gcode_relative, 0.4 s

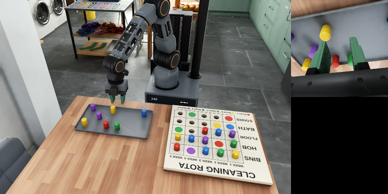R 402 -184 1022, 0 1 -100, -4 100 1, 38. Base. Camera 1215 131 1665, -79 -18 -59, -21 98 -1

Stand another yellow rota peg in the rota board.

G91 G1 X-3.9 Y-25.4 Z-17.2
